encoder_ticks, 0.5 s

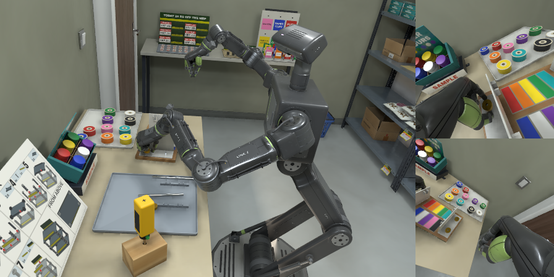R joints 97 72 -64 114 81 -91 40, 449 -326 1121, -1 1 -100, 100 1 -1, 0, tips 14 38 123, 18 49 125, 7 44 69, -10 41 61, -21 40 55. L joints 61 19 -62 89 32 -78 70, 584 13 890, 3 -24 -97, -99 -11 0, 16, tips 15 -25 124, 15 -69 125, 7 -43 74, -10 -40 66, -21 -39 59. Torso joints 394. Base. Camera 303 1178 1652, 2 -87 -50, -99 -8 9
3150,2862,1317,3342,2971,1014,2500,0,14,38,123,18,49,125,7,44,69,-10,41,61,-21,40,55,2736,2260,1339,3063,2410,1164,2846,16,15,-25,124,15,-69,125,7,-43,74,-10,-40,66,-21,-39,59,394,0,0,2048

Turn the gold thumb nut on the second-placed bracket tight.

3149,2864,1318,3342,2972,1015,2499,0,14,42,122,18,51,125,7,44,68,-10,41,62,-21,40,55,2729,2248,1336,3088,2394,1141,2863,16,15,-25,124,14,-68,125,7,-44,73,-10,-40,66,-21,-39,59,394,0,0,2048
